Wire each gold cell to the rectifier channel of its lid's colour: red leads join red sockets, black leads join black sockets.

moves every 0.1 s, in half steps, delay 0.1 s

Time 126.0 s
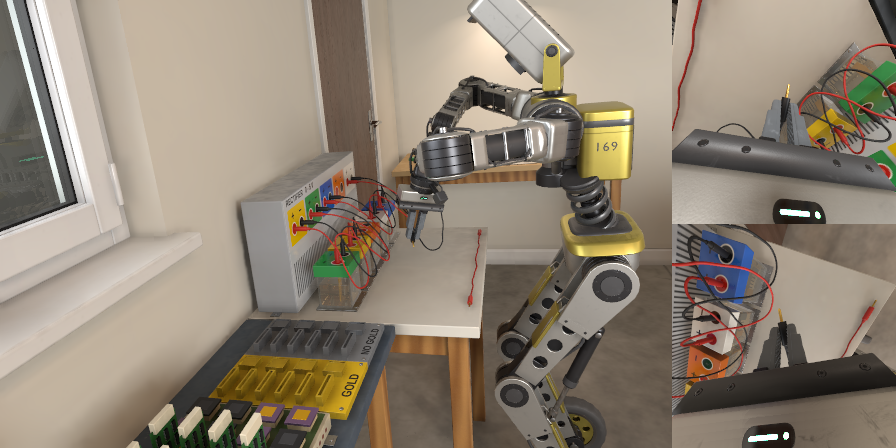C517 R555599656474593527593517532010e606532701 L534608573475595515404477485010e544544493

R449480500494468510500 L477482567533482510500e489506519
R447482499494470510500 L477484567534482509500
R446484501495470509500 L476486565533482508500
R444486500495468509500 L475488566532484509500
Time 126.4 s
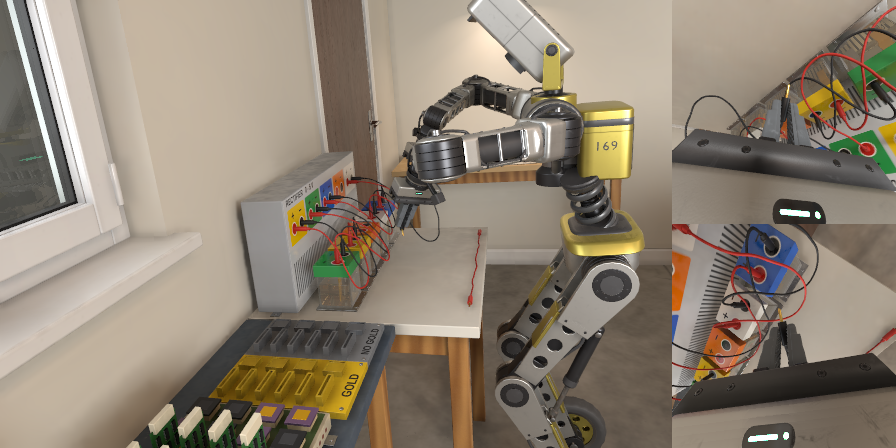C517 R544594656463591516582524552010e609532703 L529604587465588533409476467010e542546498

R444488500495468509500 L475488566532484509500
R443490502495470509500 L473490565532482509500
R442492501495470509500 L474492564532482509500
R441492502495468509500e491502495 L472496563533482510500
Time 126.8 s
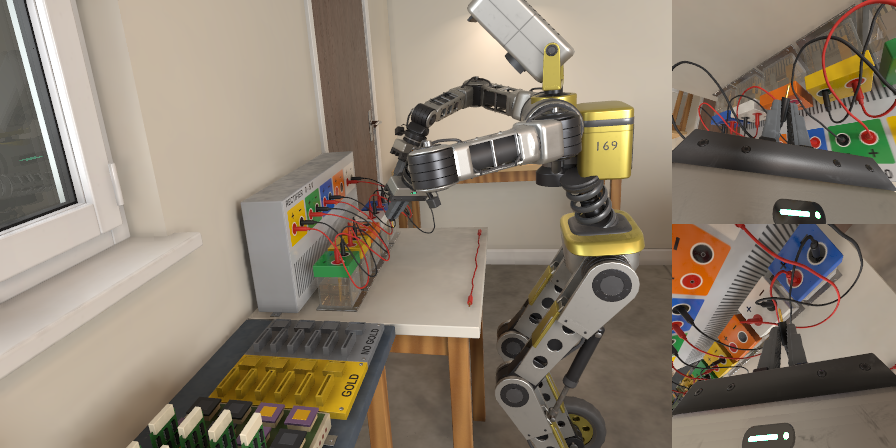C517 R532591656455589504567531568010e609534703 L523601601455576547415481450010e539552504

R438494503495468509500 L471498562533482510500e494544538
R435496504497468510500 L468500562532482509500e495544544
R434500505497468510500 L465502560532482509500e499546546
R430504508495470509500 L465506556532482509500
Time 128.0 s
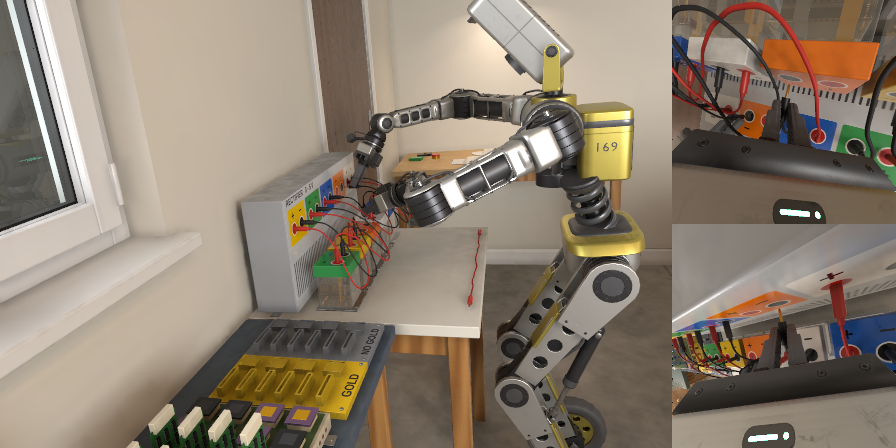C517 R500592660449582475525542587010e597542697 L507604626432542560434500425010e539574522

hold
hold
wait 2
R497500501 L501504498
R496500500 L503508499
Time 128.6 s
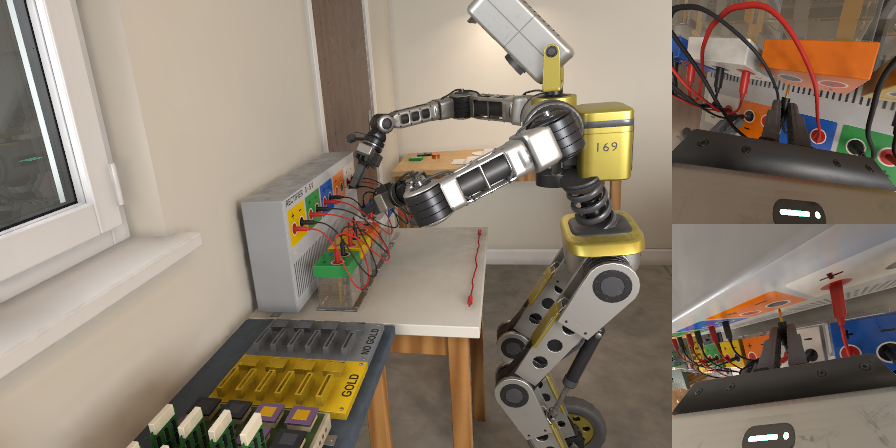C517 R500592660449582475526542587010e597542697 L507604627432543560434500425010e539574522

R493500500 L502512501
R489500503 L500514500
R485500505 L500516500
R484500504 L500518500
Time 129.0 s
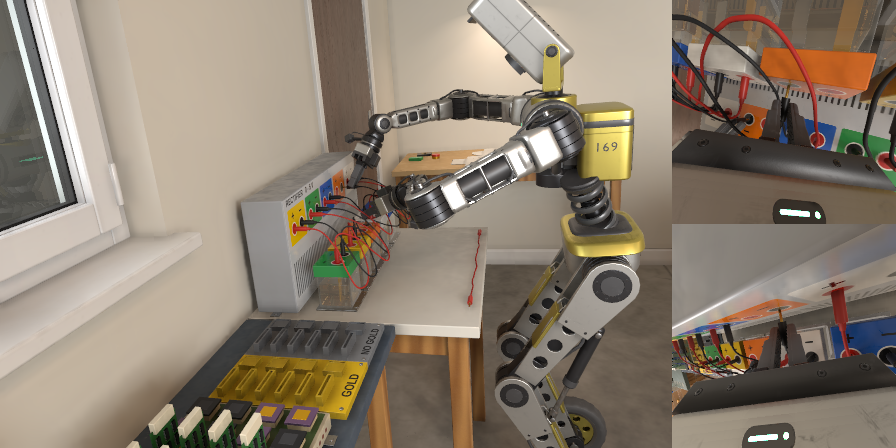C517 R498592661449582475526542587010e595542696 L507606626432542560434500425010e540575522

L500512500
hold
hold
hold
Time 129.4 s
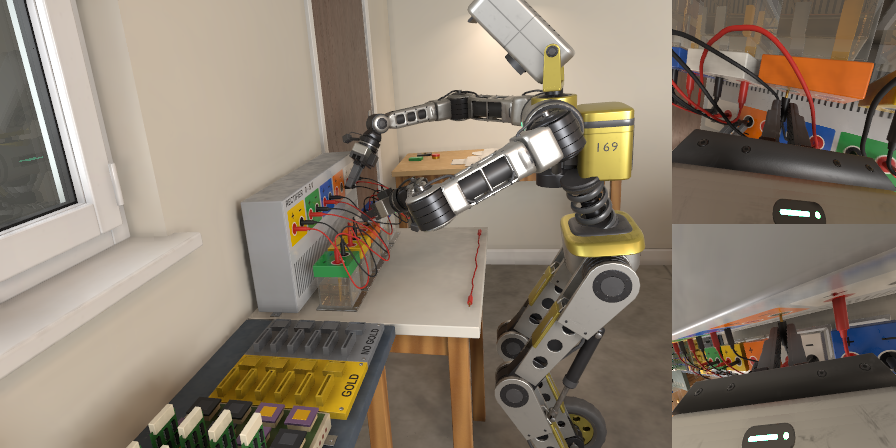C517 R497592661449582475526542587010e594543695 L507608626432542560434500425010e540576522

hold
R484500504 L500518500
R473500507 L500532500e504510500
R470500508 L500538500e505512503
R470500508 L500540500e505512503
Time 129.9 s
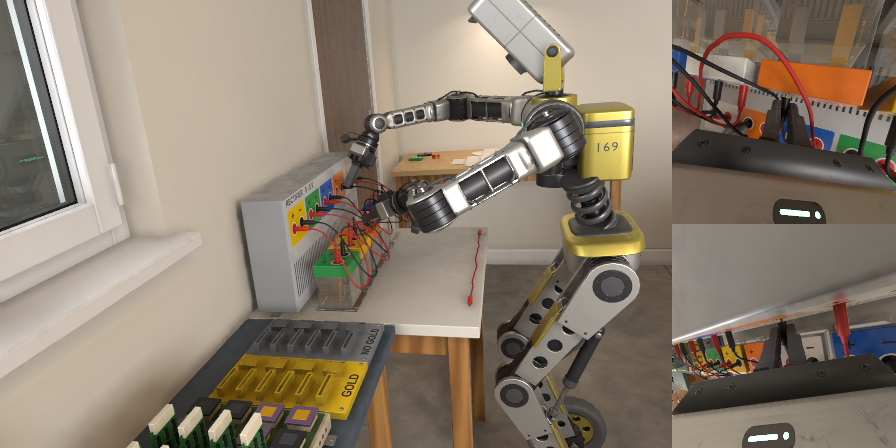C517 R495592661450583475526542587010e592543694 L507609626432541560434500425010e541577522

R474500508 L500534500
R478500506 L500532500
R492500502 L500514500
R505500499e517490515 L500498500
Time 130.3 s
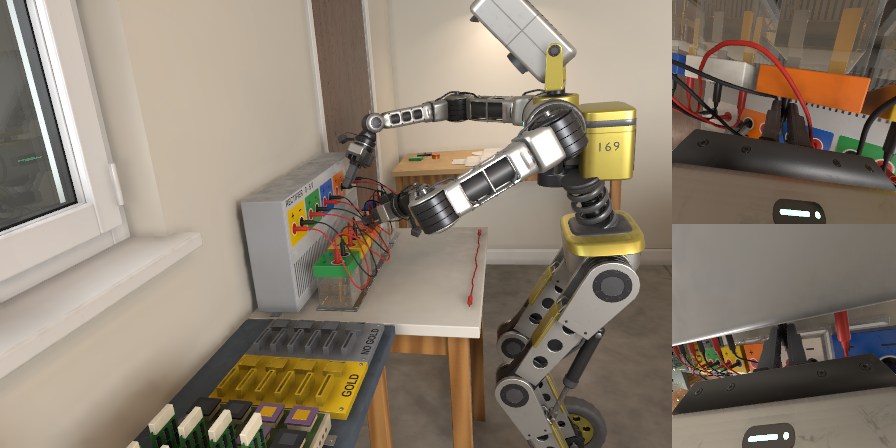C517 R495592662451584474526542587010e591543692 L507610626431539561434500425010e541578522

R508500498 L500494500
L500494500498500499500
hold
hold
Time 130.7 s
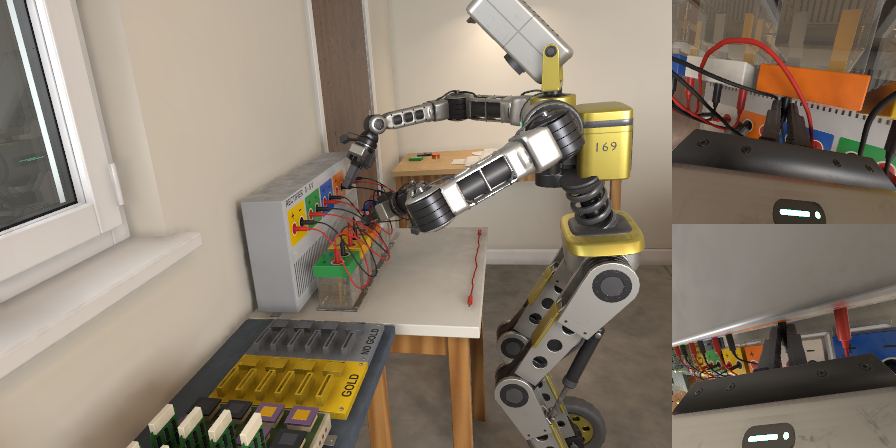C517 R495592662448582475525542587010e593542694 L507610627432543560434500425010e541577522

R506498497500500500511 L500494500499500502511
hold
R504498500
hold
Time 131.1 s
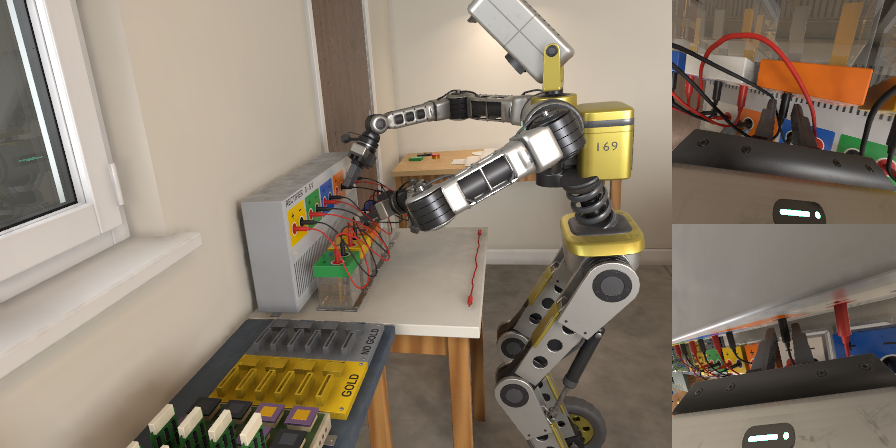C517 R496592661448582475525542587021e593542694 L507609627432542560434500425021e541576522

R508494502 L508500491
R526480504 L523490476
R547468507501506498500 L539482458495504497500
R569464508503516495500 L551476442484508495500e495462446
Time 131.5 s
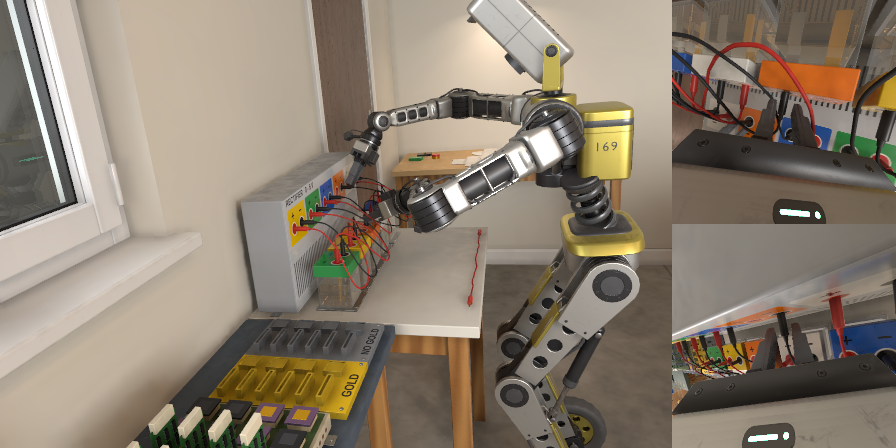C517 R501588662448582476527542587021e598540698 L511607622433544560433499426021e541575517

R579468507504524493500 L551478433476514493500e494446443
R578478506503528490500 L547486435470516492500e495442449
R571488505503530490500 L541494438467518490500
R567496505506532490500 L534498441467518490500
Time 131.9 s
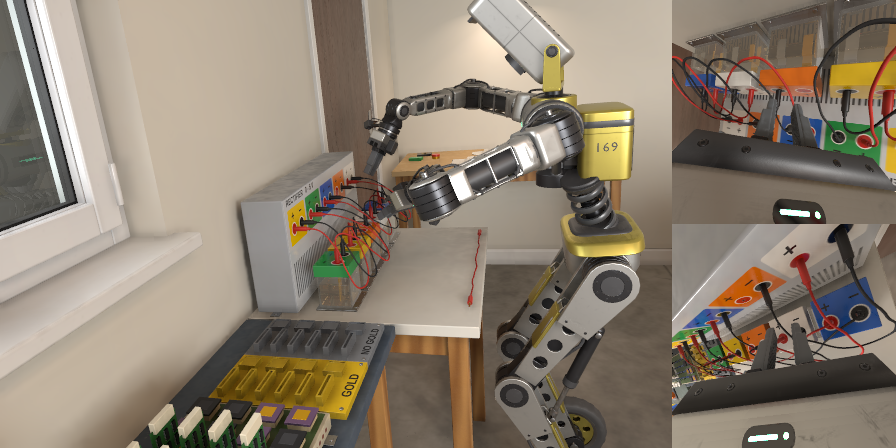C517 R515583663449585487543538582021e606535702 L520604610441556558426490433021e540567509

R563504503506532490500e524480507 L532500445467518490500
R560506500503532490500 L530502448467518490500
R560510500503532490500 L528504449467518490500
R560512500505532491500 L527506451467518490500
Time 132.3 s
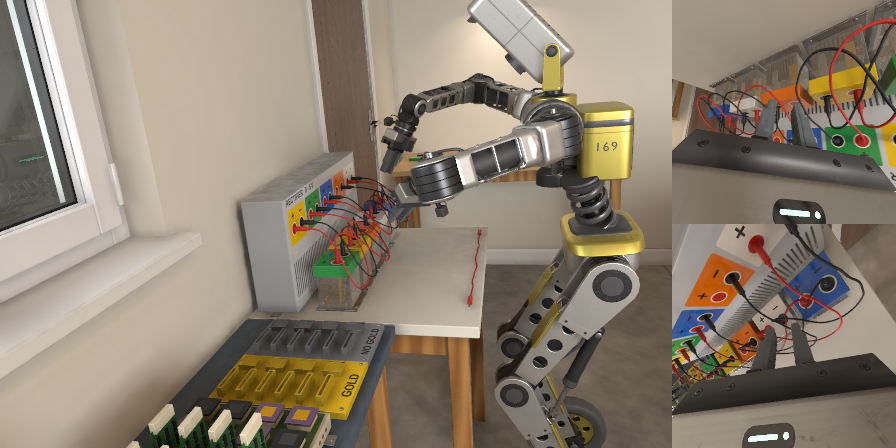C517 R528584664453588501563533570021e612532704 L527604598453573549417482447021e541556501

R558514499505532491500 L527508451468518491500
R557516498506532490500 L526508452468518491500
R557520498504532489500 L526510452467518490500
R557522498505530491500e498492496 L525512454467518490500
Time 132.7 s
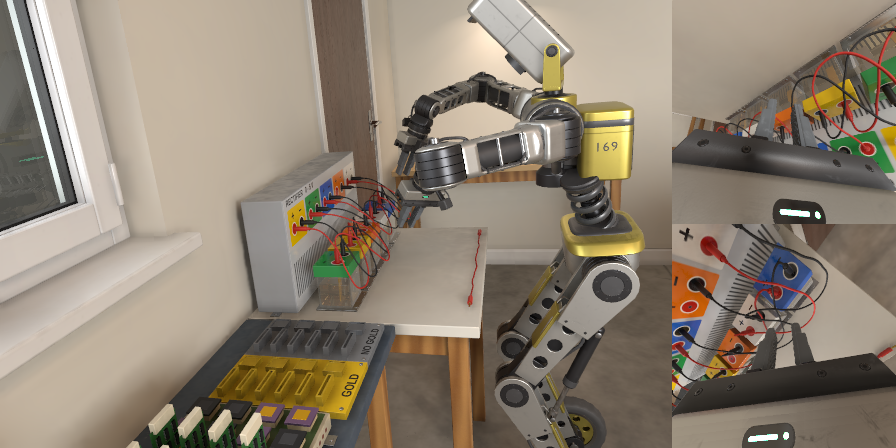C517 R541587663461591515580525554021e614531705 L533605588464586536410477464021e542549497

R558526497505532491500 L526512455468518491500
R558526497505532491500 L526514455468518491500e499480506
R558530497503532490500 L526516455468518491500e497482512
R558532497503532490500 L527516458467518492500e494484515
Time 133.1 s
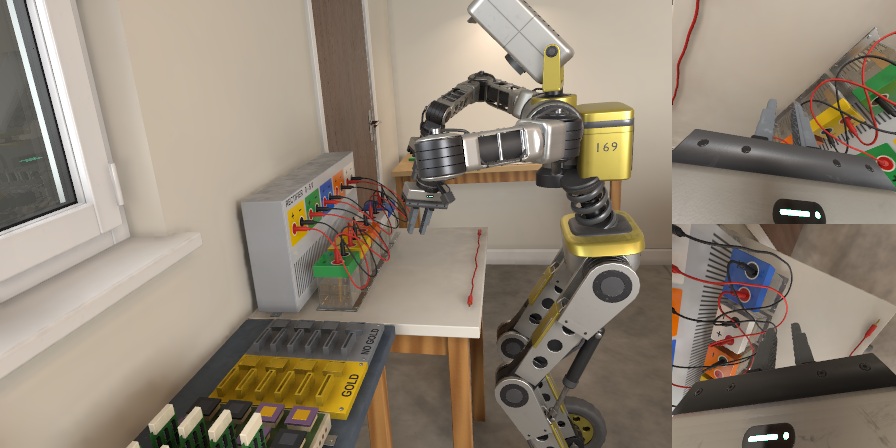C517 R553592663471592526592519535021e613530704 L538608578474595518404477482021e542545497

R559534495504532489500 L528518456467518490500
R560536493506530490500 L530522457467516490500
R561542492505530491500 L532524458468516491500
R562544493505532491500 L534524458468518491500
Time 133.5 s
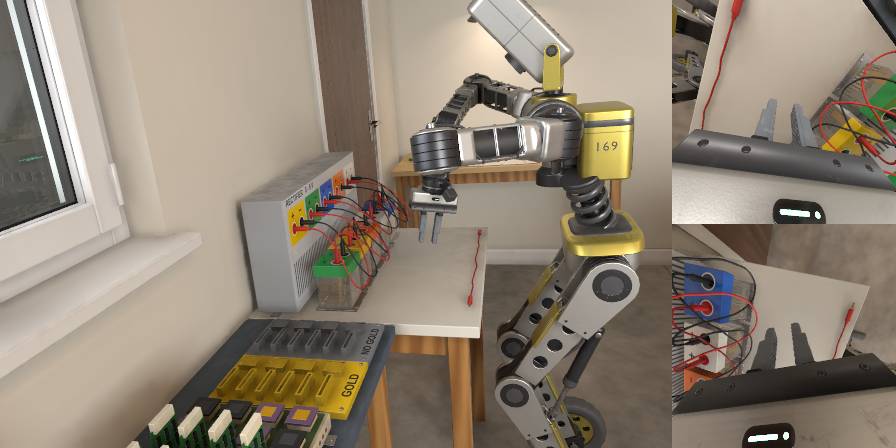C517 R567601661486593535599510511021e609532703 L545613568482598495402482502021e540543501

R565548492505532491500 L537526457468518491500
R566552490505532491500 L540530459467518490500
R569560489503532490500e476532490 L545534459467518490500
R571568486503530490500e472540488 L551540460468518491500
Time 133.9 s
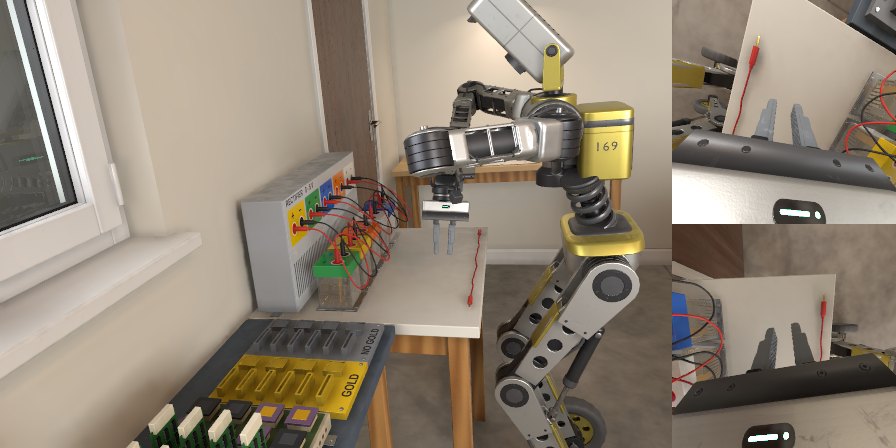C517 R582612659501592540599504488021e604538701 L554619558487596474402492519021e538545508

R569570485504526493500e475544492 L553540466474516494500
R559564486503522495500e477544489 L548536473480512495500
R546550490502514497500 L539528481486506496500
R530534492 L527520490
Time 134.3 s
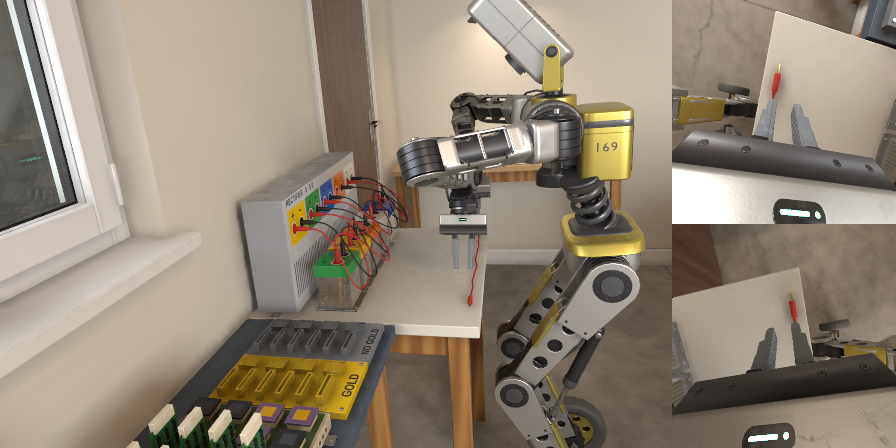C517 R593625657511591541596500473021e600545700 L563626553488591461404499528021e536550515

R517520494 L516512496
R506510497498500499500 L508506498
hold
hold
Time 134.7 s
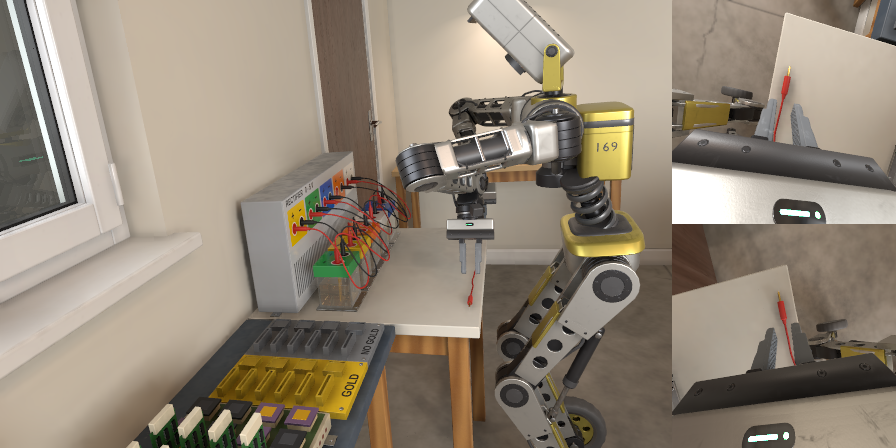C517 R597629656512591540596500472021e599549699 L566629552488591460404500528021e535553518

R500500500 L500500500
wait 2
R507526523 L492526474
R511550544e548528528 L483550453
R514554543e552538526 L485554454
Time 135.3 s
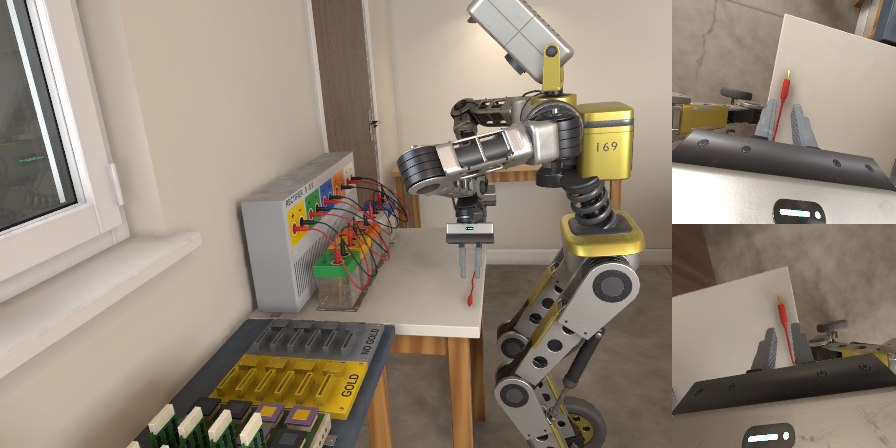C517 R597632659512591540596500472021e600550700 L565632548488591459404500528021e536554516

R510546531e541536517 L490546469500502500500
R504534516e527532509 L496534484
R501524505e514524504 L499524495
R500514500 L500514500
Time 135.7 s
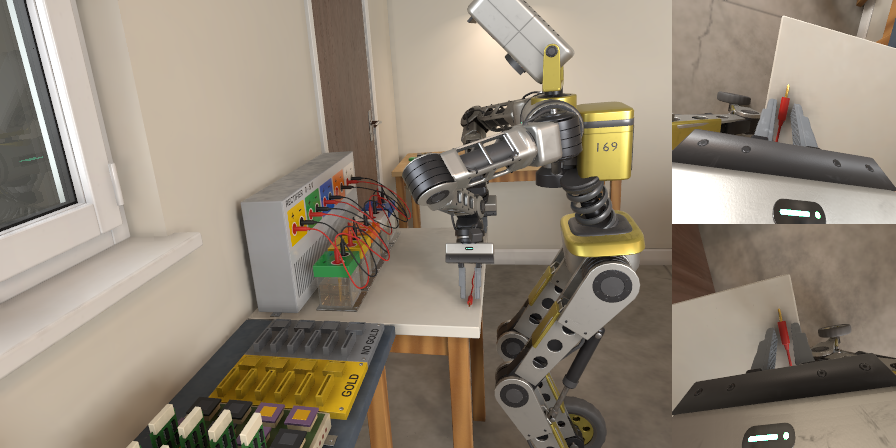C517 R599641665512591540596500472021e609558704 L563641543488591460404500529021e538558509

L500506500
hold
R498502499500502500479 L500504500500500500478
hold
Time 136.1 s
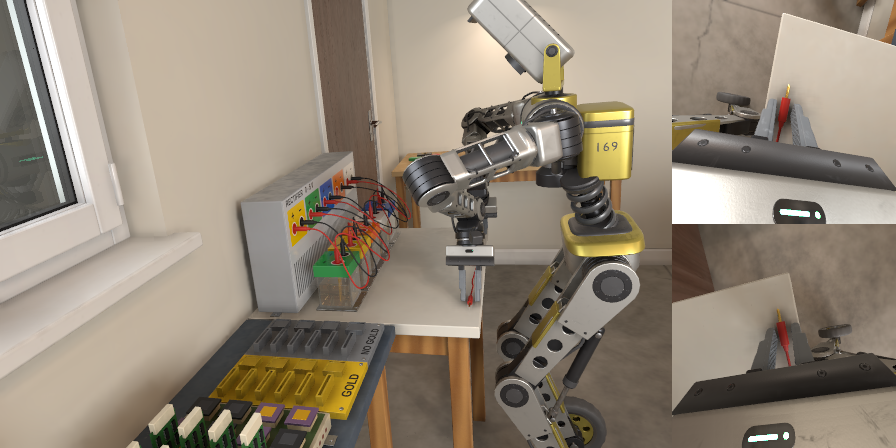C517 R599642665512591541596500472019e610559704 L563642542488591459404500529021e538559509

R500502500500500500500
hold
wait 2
R490474501 L491482504
R477442503 L481458509503498499500
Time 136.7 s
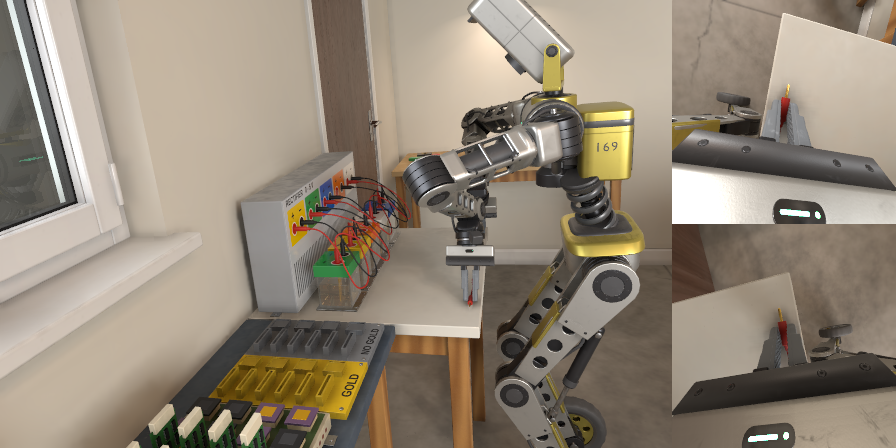C517 R599642664512591541596500471010e609559704 L563642542488591459404500529010e538559509

R465418500499492502500 L470436519508494502500e499446481
R455410497497482505500 L465430528518490506500
R446410494496476507500 L462430538524486507500
R441418491498472508500 L460434544528484507500
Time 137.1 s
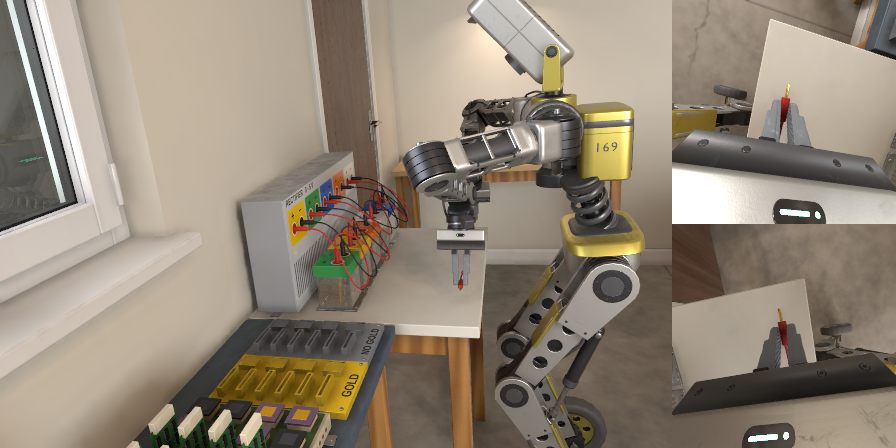C517 R592627664508591540597501477010e611551706 L558631546488593465403497525010e539550505

R438428487498470508500 L460442548532484509500
R437438484495468509500e492456493 L460450548532482509500
R437448484495468509500e494464494 L462458549532482509500
R437454484495470509500 L462462552532482509500
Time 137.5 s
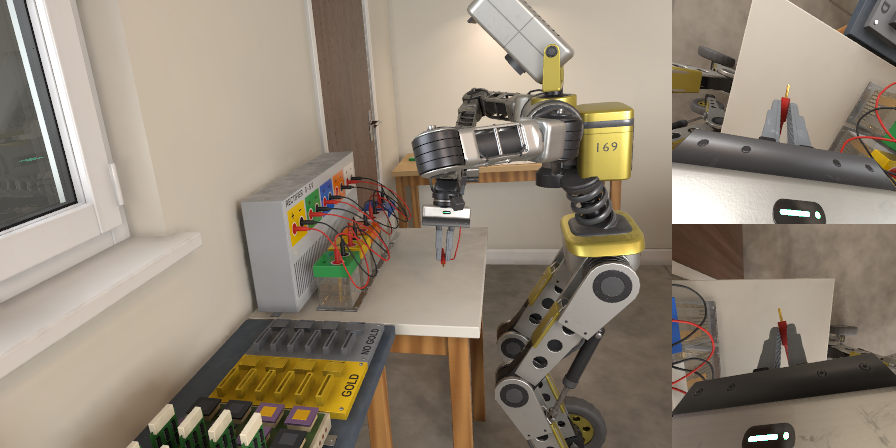C517 R578609661492593537600508502010e610539705 L548617557485598487401486509010e542542497

R437460484495470509500 L465466551533482510500
R438464482495468509500 L465470551533482510500
R438468482495468509500 L465474551532482509500
R437470481494470510500 L465476551532482509500
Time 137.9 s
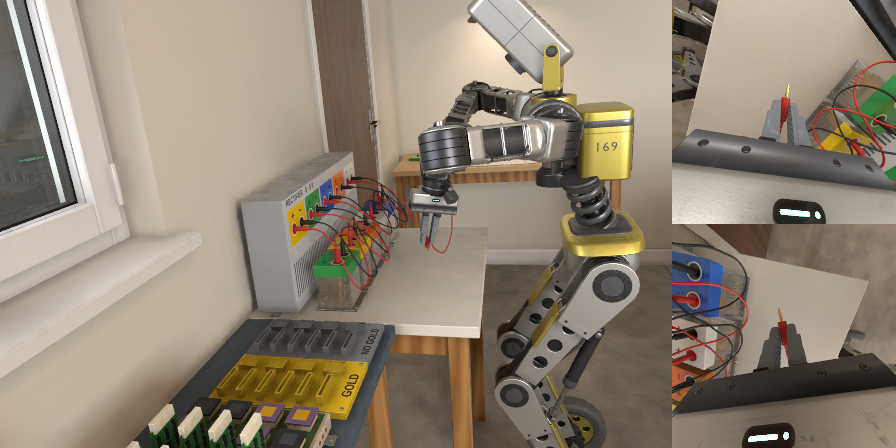C517 R566602658481593531597513521010e609537704 L542610567479598506402479494010e544541494

R437474481494470510500 L466476550532482509500
R438476482497468510500 L466478550532482509500
R438480482497468510500 L465482551532482509500e497508501
R437482481495468509500e491492495 L465484551532484509500e499508506
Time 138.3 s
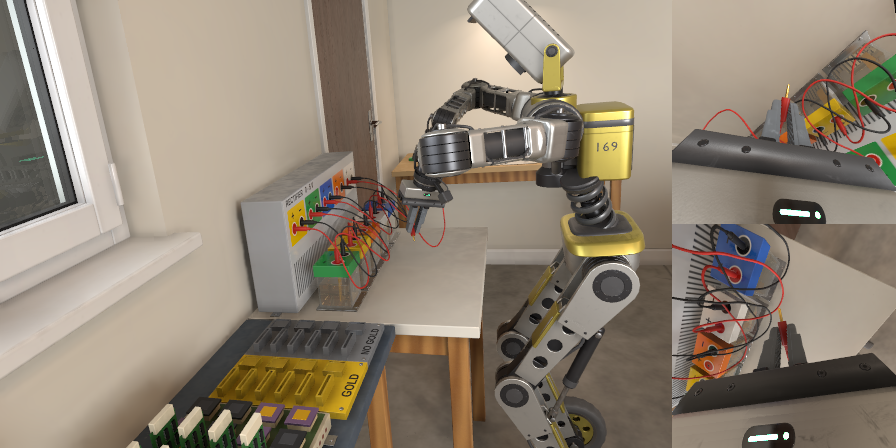C517 R553596655468592522588520542010e608535703 L534605578470592524406476476010e544543494

R437484481495470509500 L466486550532484509500
R436484483495470509500 L466486550533482510500
R436488483494468510500 L465490551533482510500
R435488485494468510500 L465490551532482509500
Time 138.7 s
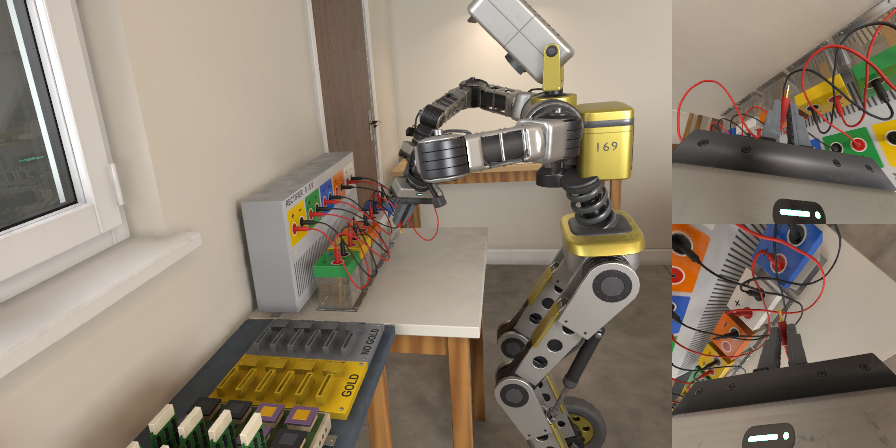C517 R537592650458590509573528562010e605534701 L526602590459581542413478456010e542548496

R434492487495470509500 L464492549532482509500
R434494487495470509500 L463494548533482510500
R431494487495468509500 L461498547533482510500
R430496489495468509500 L461500547532484509500e495542525
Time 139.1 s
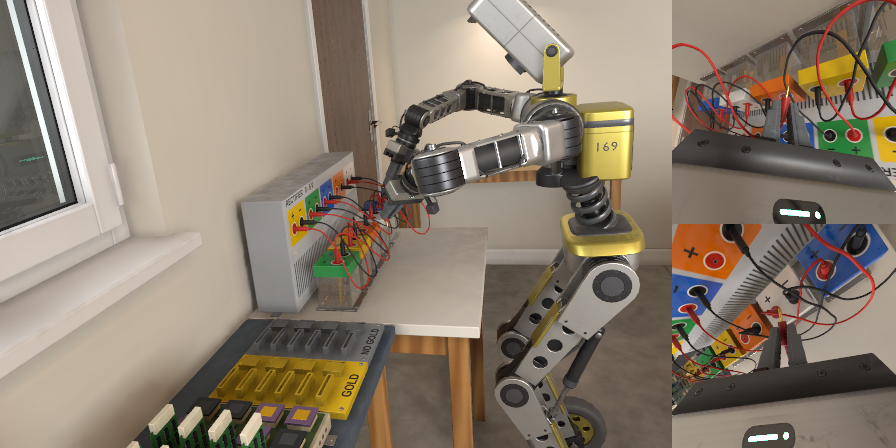C517 R525590648452588497558534574010e602536700 L519601599449568552420484442010e541553500

R426500491494468510500e472510484 L458504545532482509500e494542529
R424504495494470510500 L456506544532482509500e499550530
R426506500497474510500 L459508538527484509500
R435506504498478508500 L462512529523488509500
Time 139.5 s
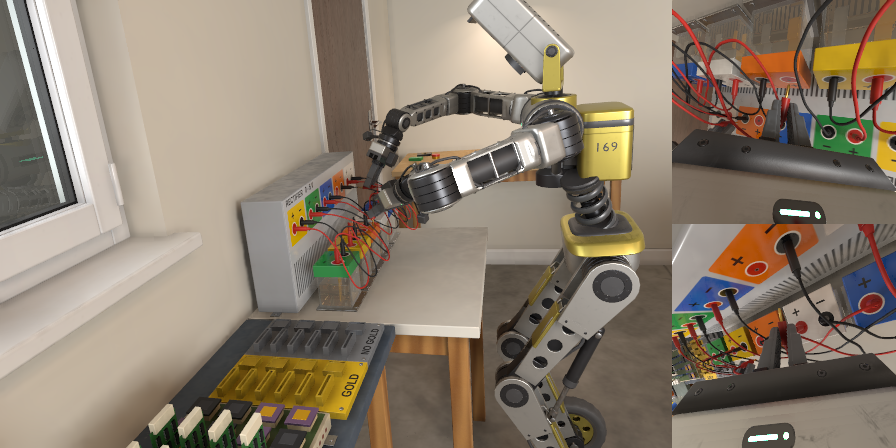C517 R509590646449584482537540584010e597539697 L510601609438552559429494430010e540563506

R453506505498486503500 L471512518515492506500
R469504505499494502500 L482508508
R484504504 L491504504
R492502502 L495502501
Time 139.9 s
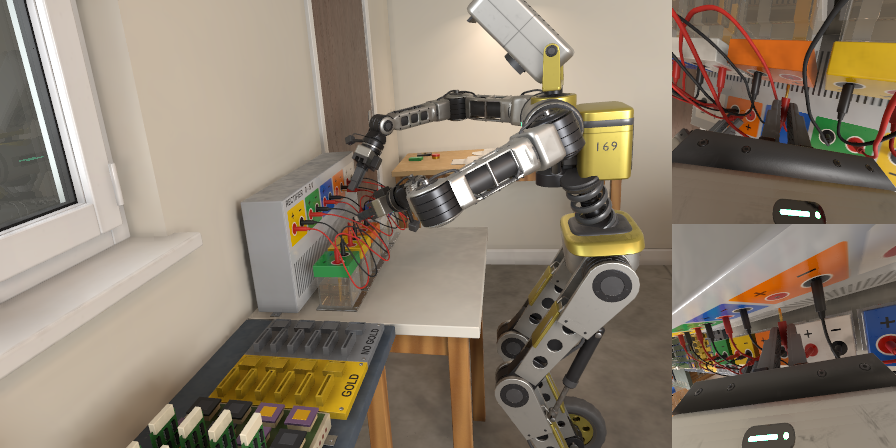C517 R498592647449582475526543587010e591542693 L504604614432542560434500425010e541570509

hold
hold
L500500500
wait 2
R495500501 L500504500
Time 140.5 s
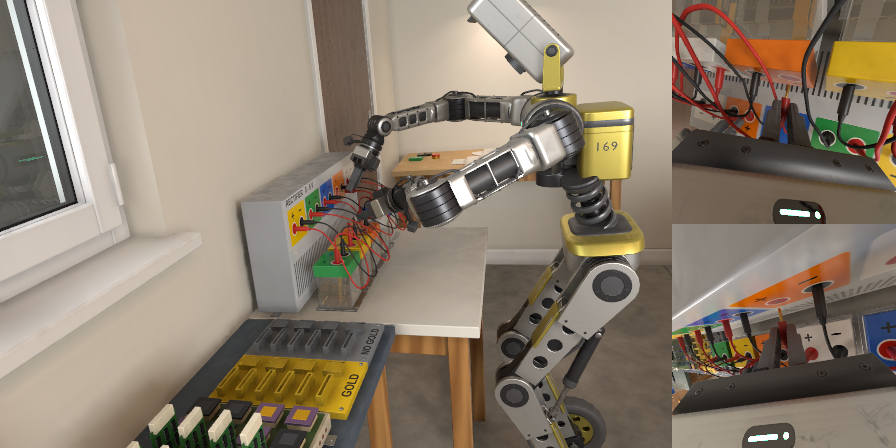C517 R497592647448582475526542587010e590543692 L503604614432542560434499425010e541570510

R489500503 L500510500
R489502503 L500512500
R489500503 L500512500
R486500504 L500514500
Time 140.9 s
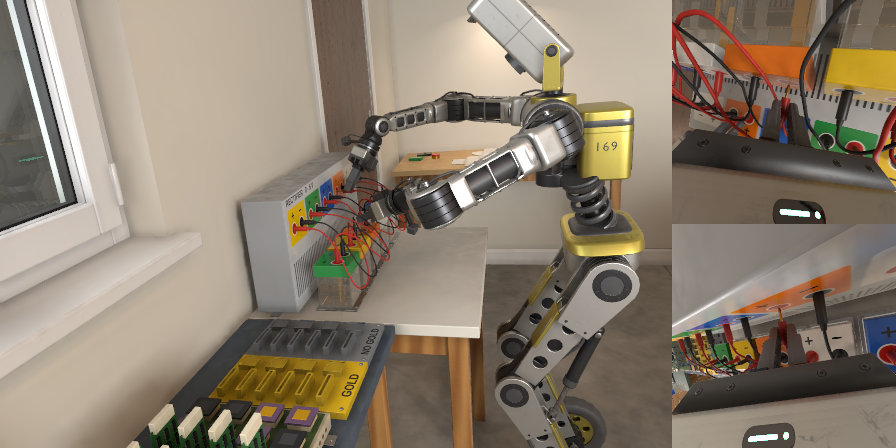C517 R495592648449582475526542587010e590543691 L503606614432542560434499425010e541571510

R485500503 L500518500
R489500503
L500508500
hold
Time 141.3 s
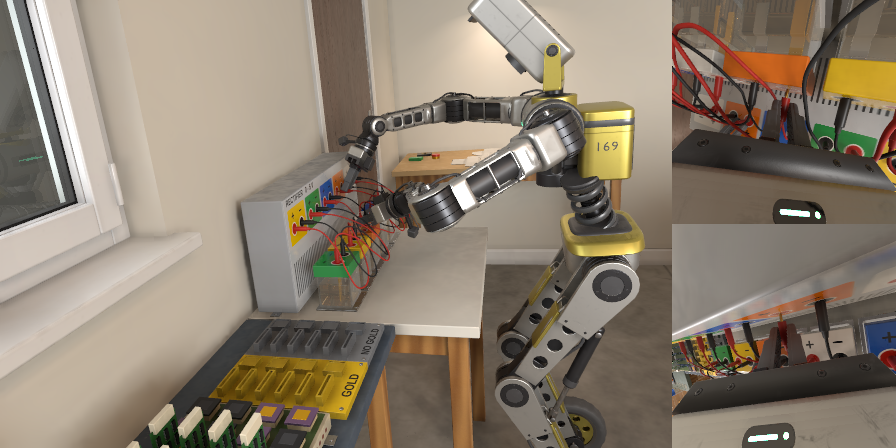C517 R494592648449582475526542587010e588544690 L503607614432541560434499425010e542573510

hold
R484500504 L500522500
R472500509 L500534500e502510504
R469500510 L500540500499500497500
R469500510501500503500 L500542500
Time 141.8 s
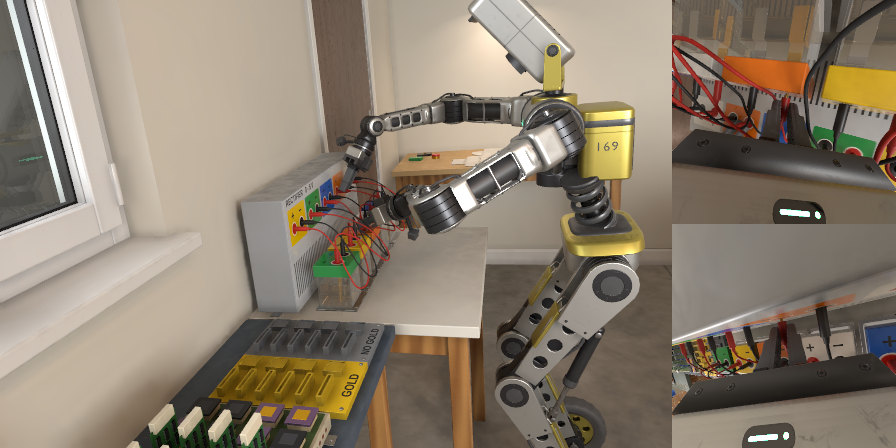C517 R492592649450583475526542587010e586544688 L503609614431540560434499425010e542574510

L500540500
R477500507 L500530500
R491500504 L500514500
R503500499 L500498500
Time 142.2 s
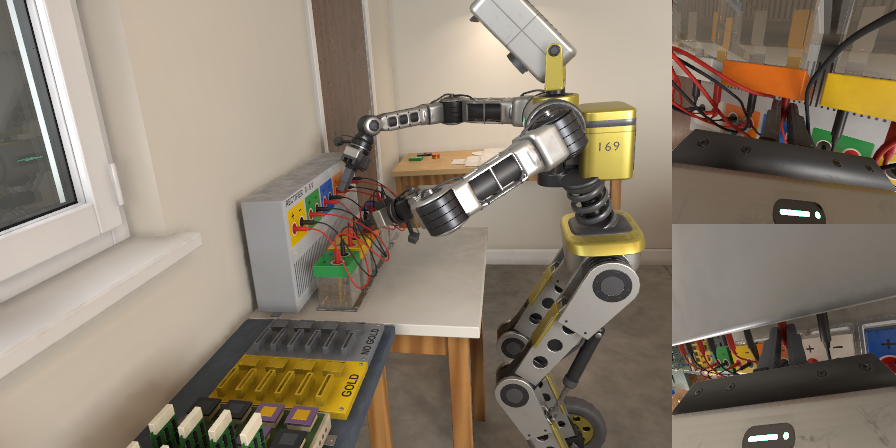C517 R491592649451583475526542587010e585545687 L503610614430539560434499425010e543576510

R506500497 L500494500
hold
R505498499
hold
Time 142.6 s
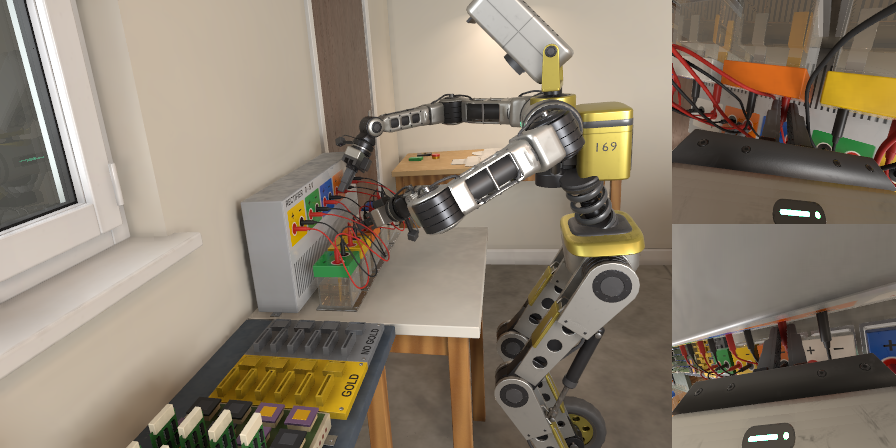C517 R491592649448582475526542587010e587544689 L503610614432543560434500425010e542574510

R505498499500500500511 L500494500500500500511
hold
L503500499500500500500
L501504498
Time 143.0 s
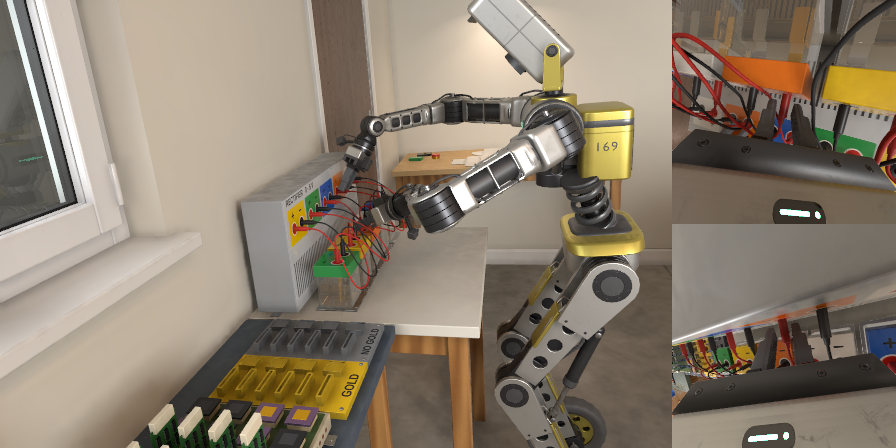C517 R492592649448582475526542587021e587544689 L503609614432542560434500425021e542573510

R502498501 L504502498
R511484504e511484509 L514494488
R522466510 L529484475e504488474
R537440517 L549470457e509482457
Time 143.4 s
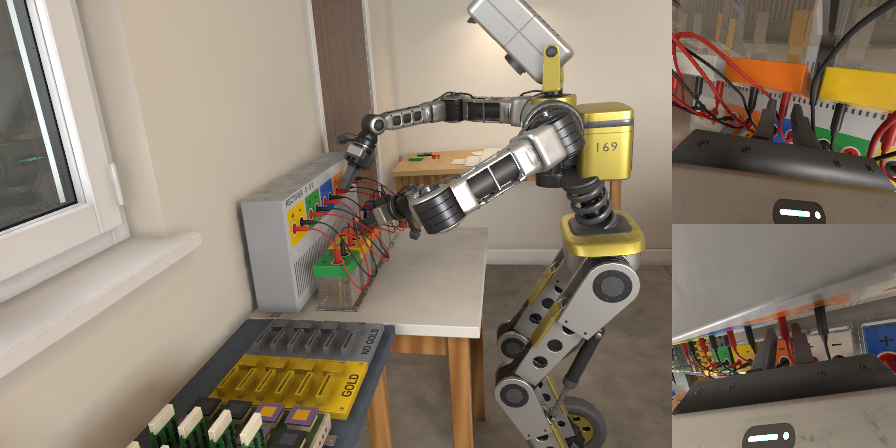C517 R493590650448582475526542587021e588543690 L505609612432542560434500425021e542574509

R549420524 L566458444e516478445
R555412528 L572454436
R554416527 L570456439
R545428522 L561464448
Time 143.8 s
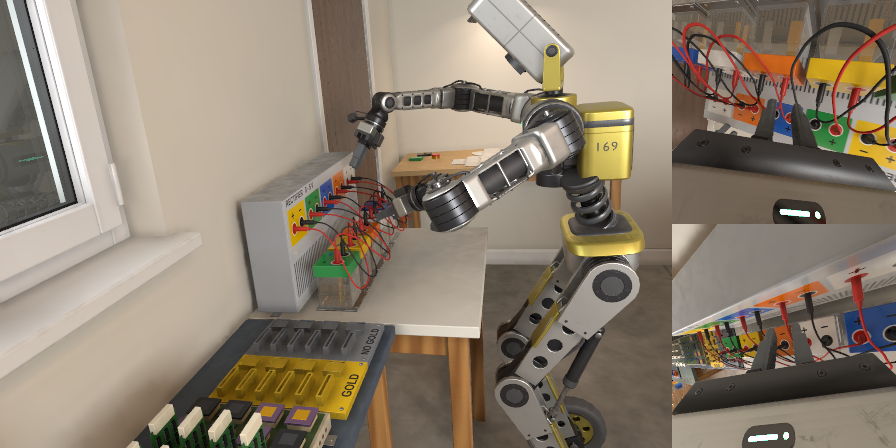C517 R504573655448582476526542587021e597536696 L519600600432542560434500425021e546569498

R535444516 L548470458
R520468509 L526482476
hold
hold
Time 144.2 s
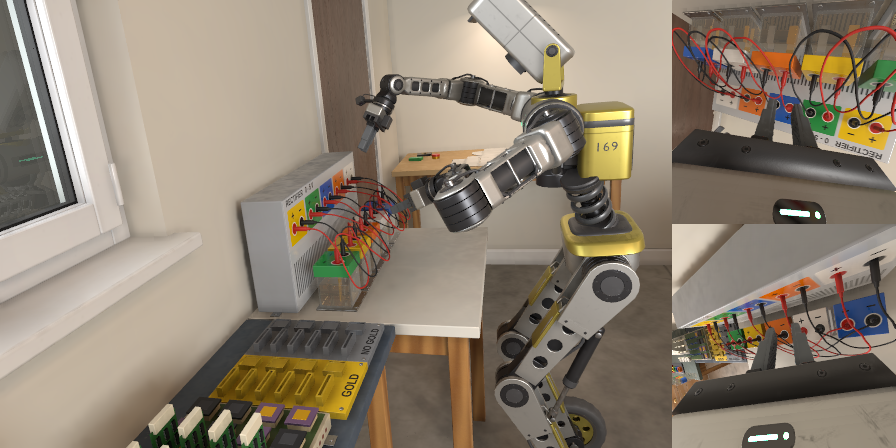C517 R510563657448582475526542587021e603532700 L527595593432542560434500425021e550567489

hold
hold
hold
hold
hold
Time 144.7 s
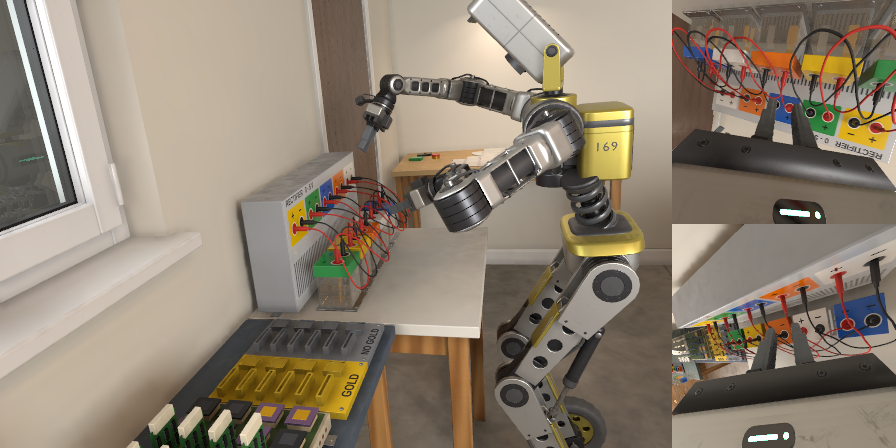C517 R510563658448582475526542587021e603532700 L527595593432542560434500425021e550567490

hold
hold
hold
hold
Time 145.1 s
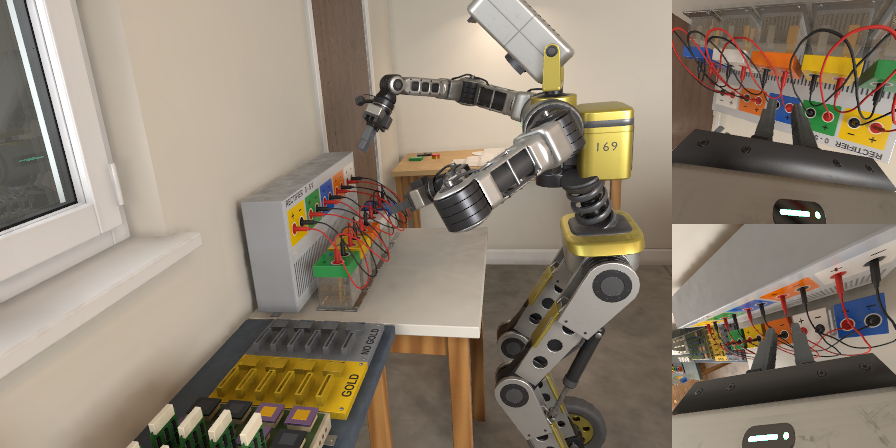C517 R510563658448582475526542587021e603532700 L527595593432542560434500425021e550567490

hold
hold
hold
hold
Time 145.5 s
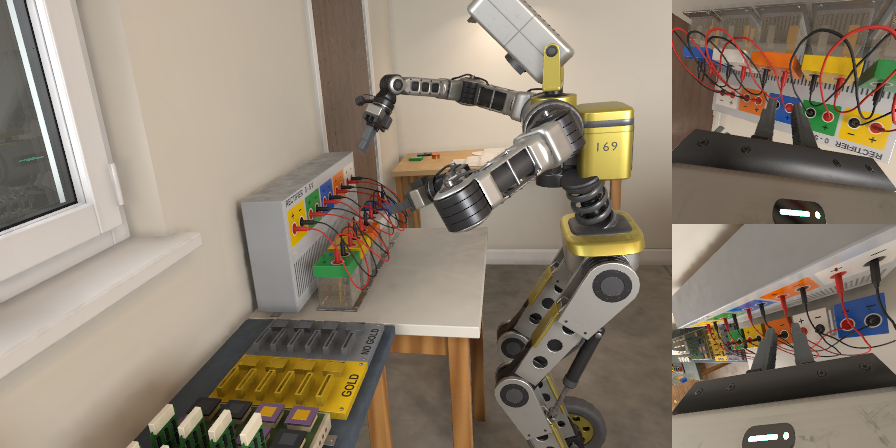C517 R510563658448582475526542587021e603532700 L527595593432542560434500425021e550567490

done
